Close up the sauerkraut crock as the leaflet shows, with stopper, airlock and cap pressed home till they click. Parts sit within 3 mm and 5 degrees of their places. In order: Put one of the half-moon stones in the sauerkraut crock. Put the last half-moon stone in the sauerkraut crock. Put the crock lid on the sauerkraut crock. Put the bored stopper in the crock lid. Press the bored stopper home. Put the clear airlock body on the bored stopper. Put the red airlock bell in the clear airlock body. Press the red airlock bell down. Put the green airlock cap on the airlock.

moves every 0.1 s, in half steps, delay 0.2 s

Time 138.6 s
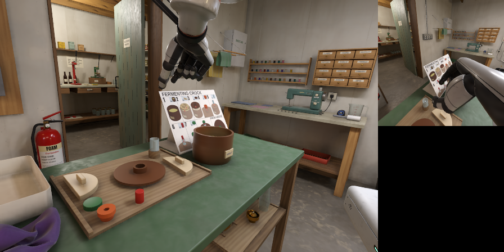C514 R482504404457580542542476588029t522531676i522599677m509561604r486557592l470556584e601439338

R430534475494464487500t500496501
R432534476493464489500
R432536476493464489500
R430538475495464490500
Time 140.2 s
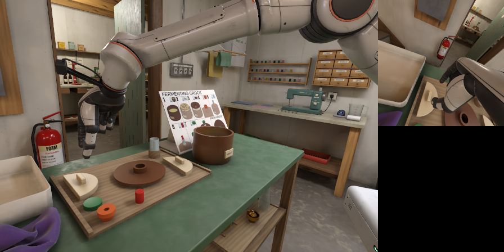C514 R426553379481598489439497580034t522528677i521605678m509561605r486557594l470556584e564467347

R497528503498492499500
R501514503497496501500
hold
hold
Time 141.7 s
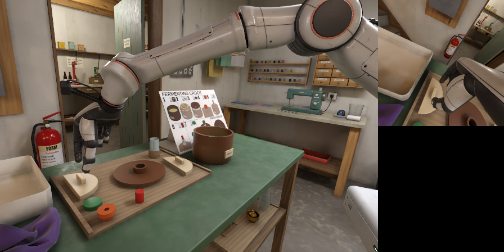C514 R425562379485598485432500573034t522528677i521605678m509561605r486557594l470556584e560473350

R501536498
R503532499
R501520498
R503508499
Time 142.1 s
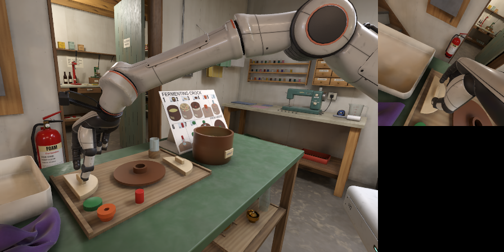C514 R424569378485598485431501573034t522528677i521605678m509561605r486557594l470556584e558476350

R502502501
hold
hold
R504498501t500505500i500498500
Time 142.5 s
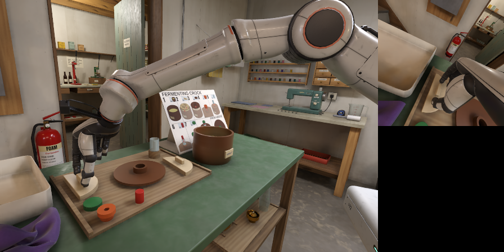C514 R424572378485598485431500573034t522528677i521605678m509561605r486557594l470556584e557477350

Rt500507500i500496500
hold
R502498501t500505500i500496500
Rt500505500i500496500
Ri500496500
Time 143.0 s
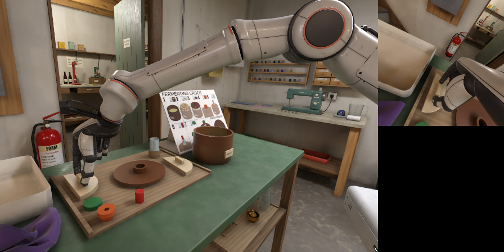C514 R424572378485598485431500573026t522534677i522602678m509561605r486557594l470556584e557477350

Rt500499500i500496500
Rt500503499i500498500
Rt501511497i501491498m500500497r500500497l501500498
Rt501519495i501484496m500499495r500500496l501500496
Rt501521495i502481495r500500496
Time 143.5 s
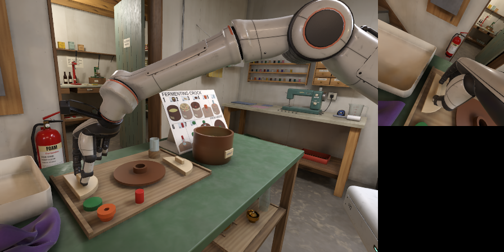C514 R424572378485598485431500573023t522536677i522599678m509561605r486557594l470556584e557477350

R502494501m500500495r500500496l501501496
R504480501m500500495r500500496l501501496
R509462505500502500500r500501496
R529444516500510500500m500500496r500501496l500501497
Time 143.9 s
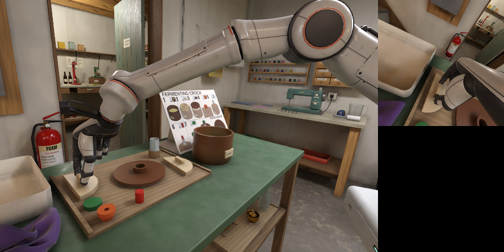C514 R424572378485598485431501573020t521539676i522598678m509561599r486557588l470557579e557477350

R550436527500518500500m500500496r500501496l500501497
R568438537500526500500
R585446544500532500500m500501496r499501496l500501497
R592456548501534498500
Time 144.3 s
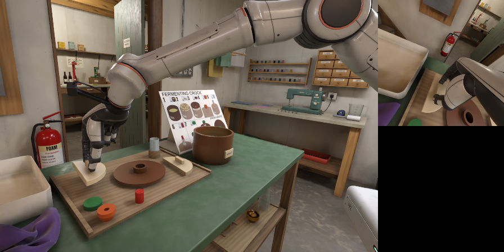C514 R431561382483598487439500579020t521539676i522598678m509561593r486558583l470558575e562469349

R595460552501536498500
R595464552501536496500m500502498r500502499l500501499
R592468548499536496500
R592472548499538496500
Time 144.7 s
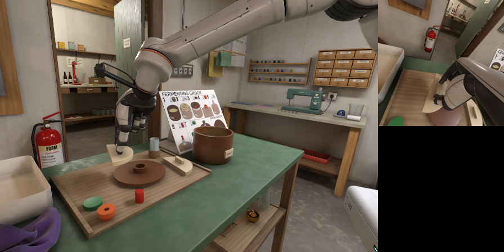C514 R447553391479597491458500591020t521539676i522598678m509562590r486558580l469559573e575456349

R592474548501538496500t502519495r499502499
R590476548501536496500
R591476550501538496500
R592478548499538497500
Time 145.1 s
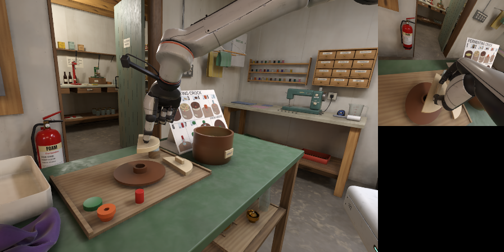C514 R467547402478597497485500599021t521539676i522598678m509564589r486560580l469560572e585448348

R590480548499538497500
R593482551501538496500
R593482551501538496500
R593484549501538496500
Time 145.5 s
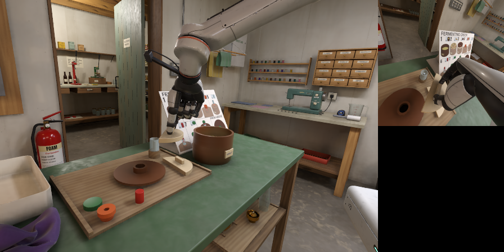C514 R489542415478597503517501599021t521539676i522598678m509564589r485561579l469560572e593443349

R595486552501538498500
R597490552499538497500
R595490552499536496500
R593494549501534496500
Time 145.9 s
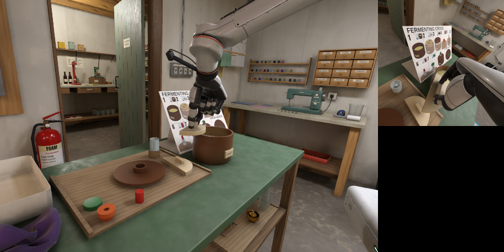C514 R508539427480597509544501590021t521539676i522598678m509564589r485561579l469560572e600441350

R586498547501530498500
R574504539501524498500
R558510529501518496500
R534514517501510496500
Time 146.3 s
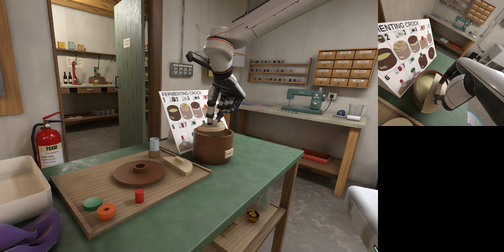C514 R527539438483598513564501577021t521539676i522598678m509564589r485561579l469560572e604439352

R517516507501504498500
R508510502
hold
hold
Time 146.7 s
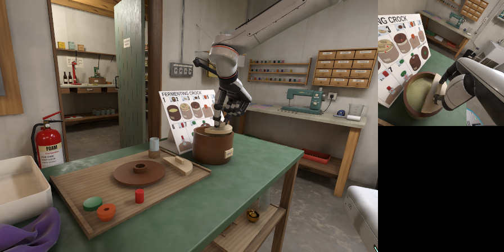C514 R534543441484598514568500573021t521539676i522598678m509564589r485561579l469560572e605439353

hold
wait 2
R503498499
R501498496
hold
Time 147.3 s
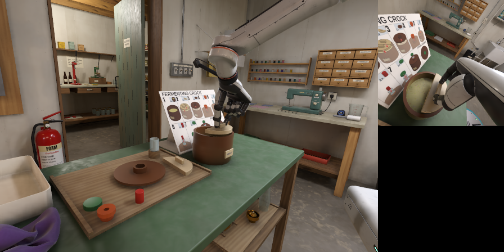C514 R534543441485598514568500573021t521539676i522598678m509564589r485561579l469560572e605439353

hold
hold
R499498504500504500500
R494502506500508500500
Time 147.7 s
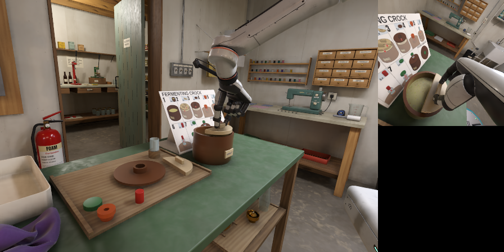C514 R534543441485598514568500573021t521539676i522598678m509564589r485561579l469560572e605439353

R497512503500506500500
R500520500
R505526497
R505524497
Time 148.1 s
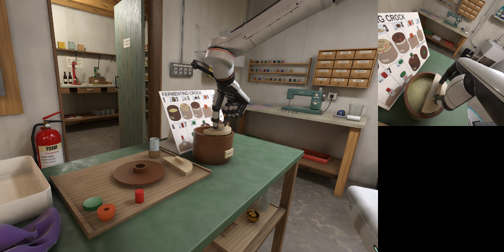C514 R533544442485598515571500570021t521539676i522598678m509564589r485561579l469560572e602441355

R505526497
R503526497
R503524499
R501518498
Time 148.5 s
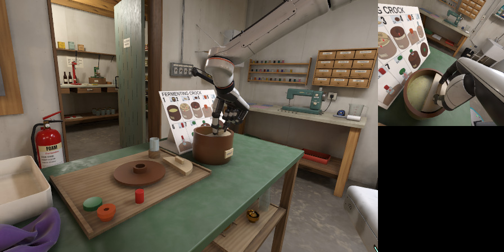C514 R533551442485598515571500570021t521539676i522598678m509564589r485561579l469560572e600442356

R503510499
hold
hold
Rt502515497i502486497
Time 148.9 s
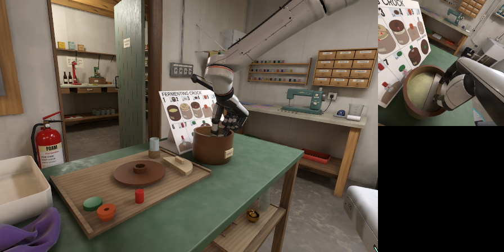C514 R533556442485598515571500570021t521539676i522598678m509564589r485561579l469560572e599443357

Rt501505499i501495499
Rt500499500i500501500
Rt500499500i500501500
Rt500498500i500502500
R503494499t500498500i500502500
R503482499t500494500i500505500m500499503r500499502l500499502
R501466498t500494500i500504500m500499508l500500504
R495452496501490498500i500501500m500497511r500497508l500498505
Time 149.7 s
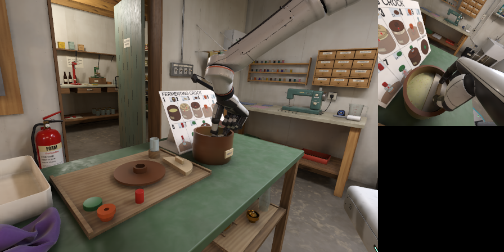C514 R533555441485598515571500570025t522535677i522601678m509564589r485561579l469560572e599443357

R488444492499480497500m500498510r500498505l502497508
R475448486499472496500m500500508r500498509l501498505
R464458480500466494500m500501505r500499507l501500504
R457470476500462494500r500499506l500500502
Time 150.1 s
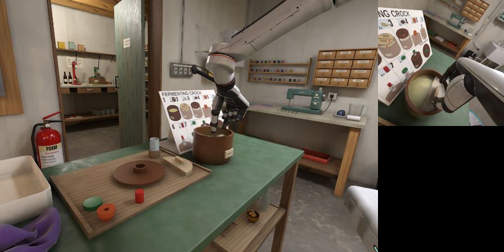C514 R532548441486598514567499574031t521530677i522604678m509561598r485559585l468558577e603440354

R458482474499464496500m500500502l501500502
R458490474499464496500
R456494473499464496500l501499501
R458502474499464497500l500499501
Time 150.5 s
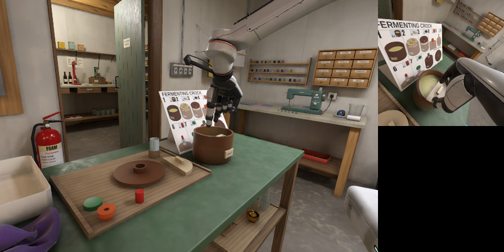C514 R523540435487599509543497590031t521530677i522603678m509562605r486557593l469557583e605439351

R458506474499462497500
R459510476501464496500l501499501
R461516477501464496500
R461522477499462497500l501500501
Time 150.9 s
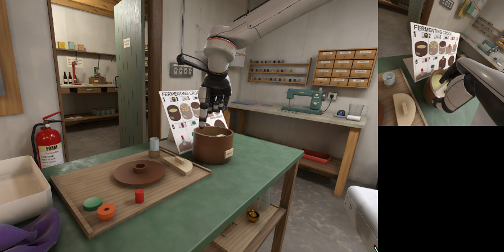C514 R513540429490599505515496599031t521530677i522603678m509561605r486557594l469556584e606438349

R463524478499464497500
R465528478499464497500
R468532481499464496500
R472536483499464496500
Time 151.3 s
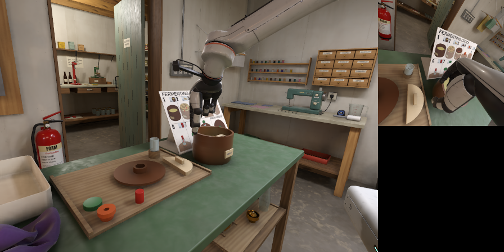C514 R504544424493600503487496599031t521530677i522603678m509561605r486557594l470555585e604439349

R473540485499464497500
R477548486499464497500
R482552490499464497500
R488552492499466497500
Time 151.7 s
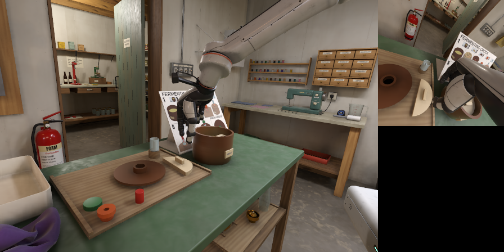C514 R497553420497600501460498592031t521530677i522603678m509561605r486557594l470556585e600441351

R494554494499472497500
R499548497498484499500
R502540501
R504530501
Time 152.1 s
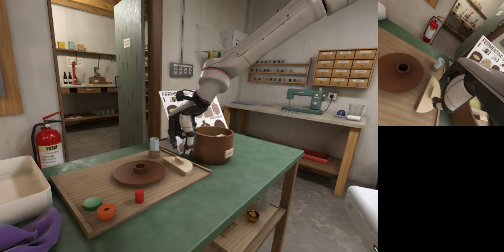C514 R494564418501600501438500578031t521530677i522603678m509561605r486557594l470556585e595444355

R503522499
R503510499
hold
hold
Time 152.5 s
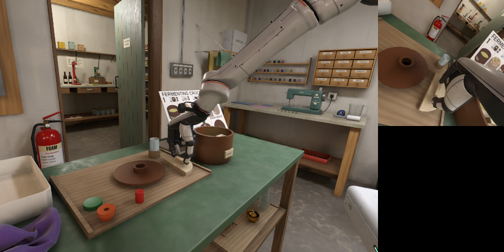C514 R494572418501600500436501577031t521530677i522603678m509561605r486557594l470556585e593446357

R500498500t500503500i500498500
Rt500505500i500496500
R500498500t500505500
R500498500t500504500i500496500
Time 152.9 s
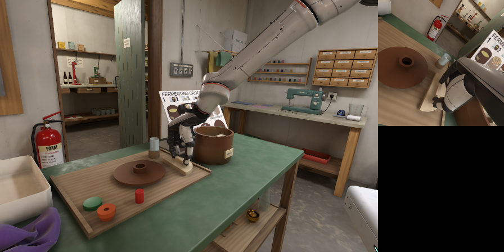C514 R494572418500600500436500577031t521530677i522603678m509561605r486557594l470556585e592446357

Rt500504500i500496500
Rt500499500i499496500
Ri499496500
Rt500504499i500497499
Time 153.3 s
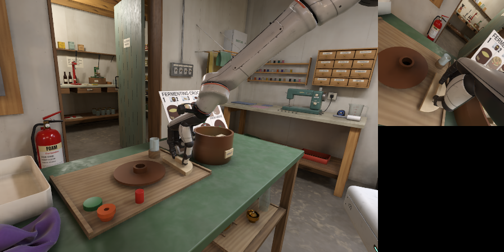C514 R493572418501600500436501577024t521535677i522599678m509561605r486557594l470556585e592446357

Rt501513498i501490498m500500497r500501497l500500497
Rt501520496i502484496m500499495r500500496l501500496
Rt501520495i502482495r500500496l501501496
R502496501t502521495i503481495m500500495r500500496l501501496
R502480501m500500495r500500496l501501496
R502464501499498502500r500501496
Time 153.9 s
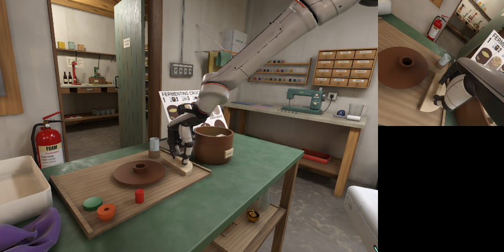C514 R493572418501600500436500577021t521537677i522596678m509561601r486557590l470556581e592446357

R500454500501492503500m500500496r500501496l500501497
R502456501500486500500m500500496r500501496l500501497
R502460501500484500500
R502464501500484500500m500501496r500501496l500501497
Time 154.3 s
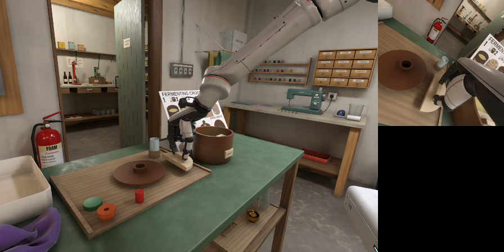C514 R493568418500600500435500576020t521537677i522596678m509561596r486557586l470557577e595444356

R504468501500484500500
R504470501498486499500
R504470501498486499500m500502498r499502499l500501499
R503470503500484500500
